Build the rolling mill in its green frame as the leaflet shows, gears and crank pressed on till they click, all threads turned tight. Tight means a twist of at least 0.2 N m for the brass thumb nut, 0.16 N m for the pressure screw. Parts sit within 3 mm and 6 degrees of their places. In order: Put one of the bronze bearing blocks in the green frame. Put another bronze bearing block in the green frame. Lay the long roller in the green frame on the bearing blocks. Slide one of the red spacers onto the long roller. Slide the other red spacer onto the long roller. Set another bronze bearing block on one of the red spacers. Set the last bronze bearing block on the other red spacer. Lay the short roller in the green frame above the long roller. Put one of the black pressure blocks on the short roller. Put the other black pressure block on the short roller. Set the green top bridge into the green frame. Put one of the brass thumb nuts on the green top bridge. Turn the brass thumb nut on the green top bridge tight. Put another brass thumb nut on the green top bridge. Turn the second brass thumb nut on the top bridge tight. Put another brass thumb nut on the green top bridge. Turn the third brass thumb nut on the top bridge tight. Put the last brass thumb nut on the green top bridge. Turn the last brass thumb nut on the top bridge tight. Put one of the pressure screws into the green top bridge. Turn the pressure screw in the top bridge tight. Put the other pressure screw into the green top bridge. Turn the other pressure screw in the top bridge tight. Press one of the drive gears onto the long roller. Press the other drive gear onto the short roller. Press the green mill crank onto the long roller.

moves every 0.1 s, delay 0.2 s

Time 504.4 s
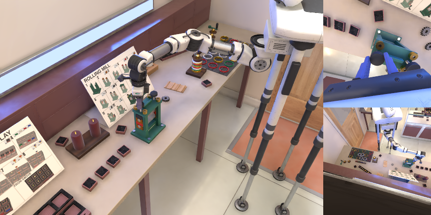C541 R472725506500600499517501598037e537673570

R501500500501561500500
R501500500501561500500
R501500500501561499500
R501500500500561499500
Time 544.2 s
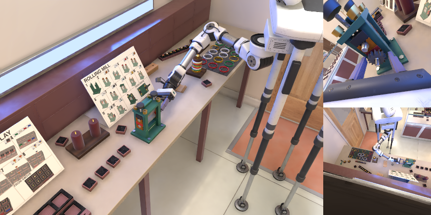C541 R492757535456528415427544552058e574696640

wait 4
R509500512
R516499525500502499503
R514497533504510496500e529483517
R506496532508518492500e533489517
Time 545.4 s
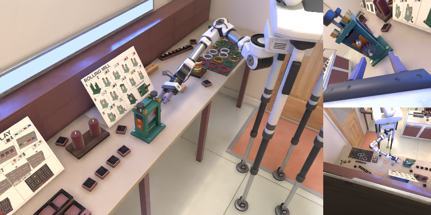C541 R496755549440543433450545574061e589694647

R494498520521517486500
R498503521525507485500
R502505520526494486500
R506507517523483487500e481440475
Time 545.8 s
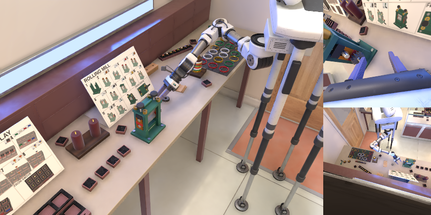C541 R493754557436569465481530594061e587694646

R508507515520477489500e490470485
R509509514518475489500e492488491
R509510513518474489500e489493490
R509509513518473489500
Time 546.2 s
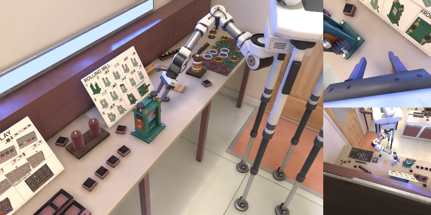C541 R496757564456587478462504593061e579671638

R509509514518473489500
R509508516518473489500
R509508516518474489500e484504489
R508508516518474489500e484510491
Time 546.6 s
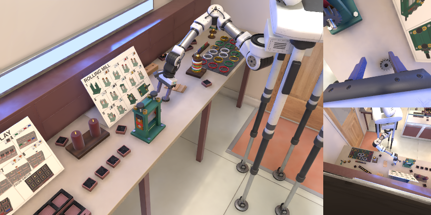C541 R499761569477597489431492572061e574668634

R508508516518474489500e484506489
R507507516518474489500e483499484
R506506516518474490500e483496482
R506505515517476490500
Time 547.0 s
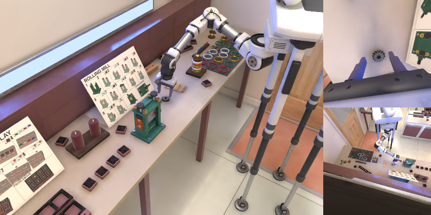C541 R503764576494599508408491538061e567670630

R505504512513481492500
R503503508509487495500e493504494
R502502505505493497500e497506500
hold
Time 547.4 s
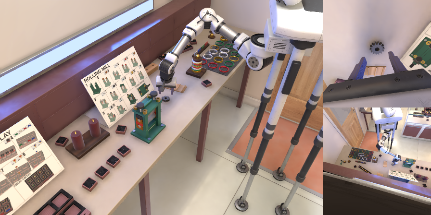C541 R505766582501596528400499507061e561669623

hold
hold
hold
R499509499500501501500
R497518499
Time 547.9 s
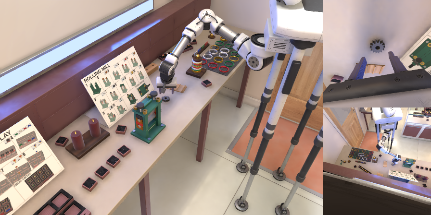C541 R506766582501595531400501503061e560670623

R497523499500501500500
R498522499500501500500
R499519499
R500516500
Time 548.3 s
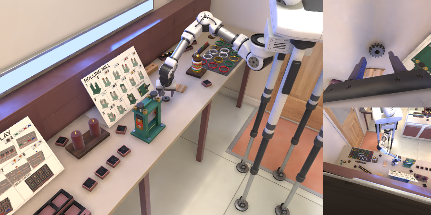C541 R505771582501595531400500504061e558674622

R500509500
R500503500
hold
hold
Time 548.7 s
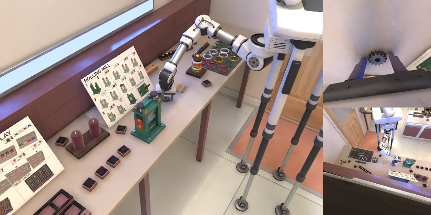C541 R505778582501595531400500505061e557678622

R500500500500500500460
R500500500500501500460
R500500500500501500460
R500500500500500500500
hold
R500500500500500500460
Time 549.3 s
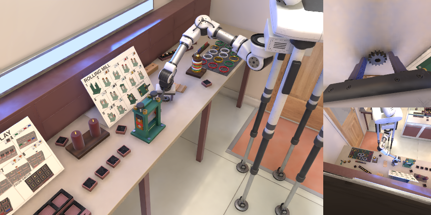C541 R504778582502595531400500506061e557678622

R500500500500500500490
R500500500500500500490
R500500500500500500490
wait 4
R500487500
R500474500499500500500
R499466496495502501500
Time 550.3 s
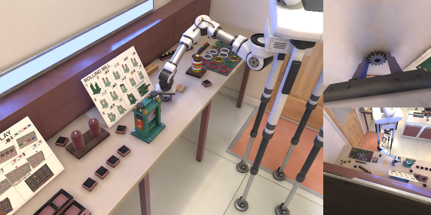C541 R504778582502595531400500505048e557678622

R499467491490504502500
R499476483482507504500
R498485478475510505500
R498490475471511506500
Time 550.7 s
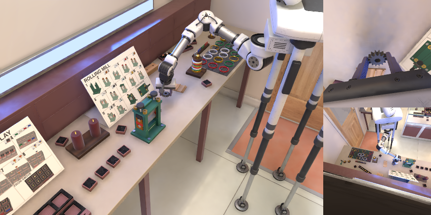C541 R504767580501597524400499508048e561672625

R497490475471511506500
R497490474471511506500
R497489474471511506500
R496488475471511506500
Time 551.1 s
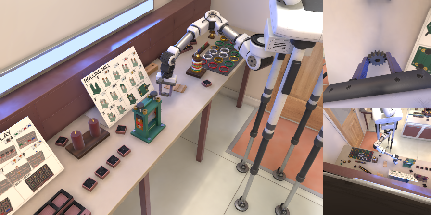C541 R503761571493599488403496523048e572678636

R496487475471511506500
R496487475471511506500
R496486476471511506500
R497485477471511506500
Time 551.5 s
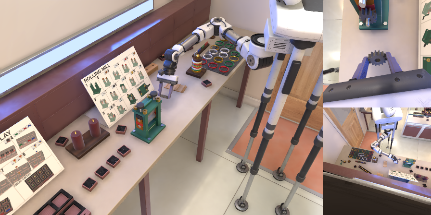C541 R502756560480585452408500539048e583692645

R497485478471511506500
R496485479472511506500
R496486481475510506500
R497488485480508504500
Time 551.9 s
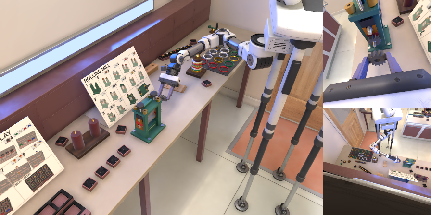C541 R500751552466562429414509550048e594712648

R499492490486505503500
R500496495492503502500
R500498498497501501500
hold
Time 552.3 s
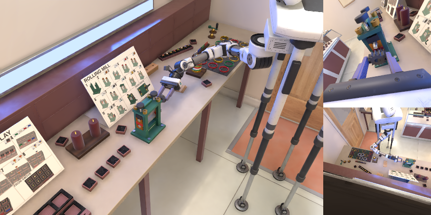C541 R499746545452534419420521556048e601729645

R500500500
hold
hold
hold
hold
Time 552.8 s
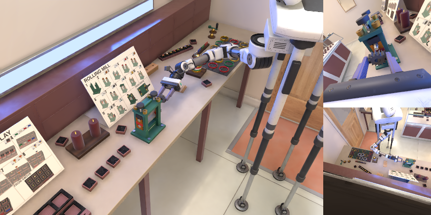C541 R499746544451530418420522556048e602731644

R497500495
R494500491500500499500
R492500488
R492500489499500499500
R493500489
R494499491500500499500
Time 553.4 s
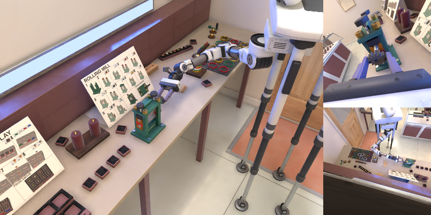C541 R496746541451530418420523556048e598729644

R496499494
R499500498500500500500
R500500500
hold
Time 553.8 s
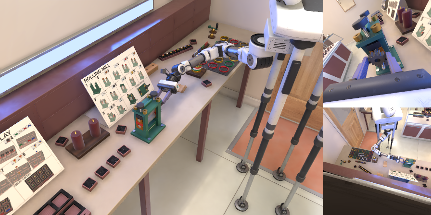C541 R494746537452531418421524556048e593728643

hold
R499500498
R498500497
R497500496
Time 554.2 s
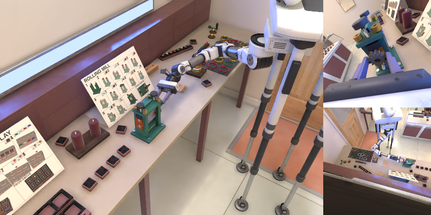C541 R494746537451530418421524556048e593728643

R497499496
R497499495
R497500496
R497500496
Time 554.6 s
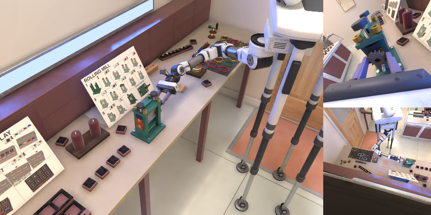C541 R493746536451530418421524556048e591728642

R498500496
R498500496
R497500496
R497499496
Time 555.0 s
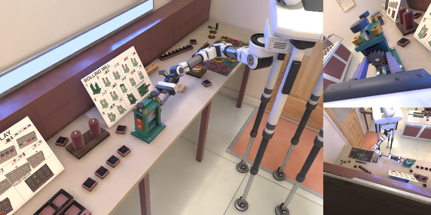C541 R492746534451530418421524556048e589727641

R497499495
R497500496499500500500
hold
hold
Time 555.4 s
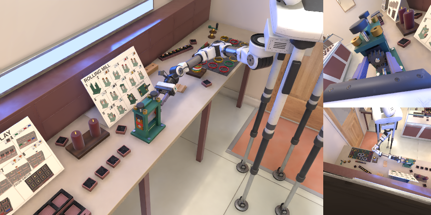C541 R491746533451531418421524556048e588726641

R499500499
R501500501
R503500504
R504500505
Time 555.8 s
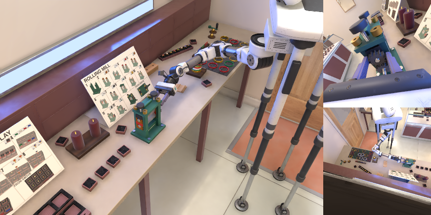C541 R491746533452530418421524556048e588727641

hold
R502500502
hold
hold
R500499500
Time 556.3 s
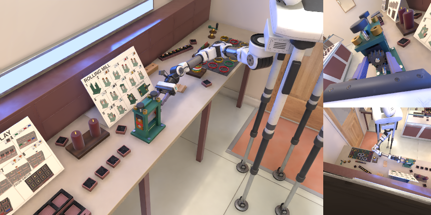C541 R492746534451530418421524556048e589727641

hold
hold
hold
R501500501500500500510
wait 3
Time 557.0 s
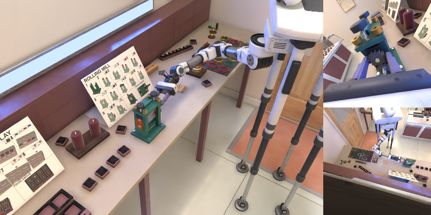C541 R492746534451530418421525556048e589727641

R500500500
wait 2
R507499511
R514495521501500500480
R515482523
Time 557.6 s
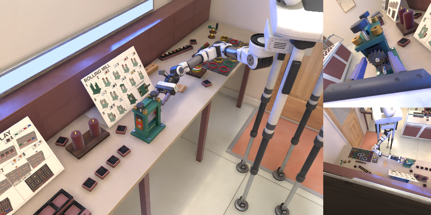C541 R492746534451530418421525556058e589727641

R512471518
R507470511
R503476506
R501486502
